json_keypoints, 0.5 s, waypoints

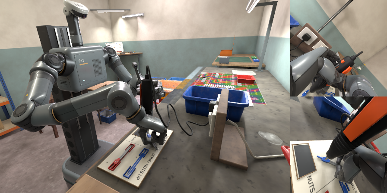R 643 -266 12, -1 -1 -100, 84 54 -2, 0, tips 17 34 108, 24 53 109, 6 45 63, -13 39 58. L 604 -226 190, 14 -99 0, -99 -14 -1, 37, tips 18 -20 124, 26 -75 125, 6 -74 124, -13 -37 60. Base. Camera 816 -664 370, -42 83 -37, 90 43 -5
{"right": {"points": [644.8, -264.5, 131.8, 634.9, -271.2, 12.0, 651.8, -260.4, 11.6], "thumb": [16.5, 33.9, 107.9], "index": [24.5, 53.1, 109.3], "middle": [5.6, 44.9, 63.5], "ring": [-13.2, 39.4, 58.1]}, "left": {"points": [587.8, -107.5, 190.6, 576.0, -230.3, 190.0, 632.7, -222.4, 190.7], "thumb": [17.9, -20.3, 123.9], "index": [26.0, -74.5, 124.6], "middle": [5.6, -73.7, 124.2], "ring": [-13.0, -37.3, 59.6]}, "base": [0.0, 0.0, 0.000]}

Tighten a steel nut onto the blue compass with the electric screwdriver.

{"right": {"points": [644.6, -264.4, 131.3, 634.7, -271.2, 11.4, 651.7, -260.3, 11.1], "thumb": [17.9, 41.8, 104.4], "index": [23.5, 45.6, 104.5], "middle": [5.6, 44.9, 63.4], "ring": [-13.4, 39.9, 58.0]}, "left": {"points": [581.9, -107.6, 188.8, 577.7, -229.3, 189.1, 619.6, -223.4, 191.2], "thumb": [22.9, -56.8, 111.7], "index": [24.0, -56.4, 120.5], "middle": [5.6, -56.9, 118.5], "ring": [-13.3, -37.2, 59.6]}}
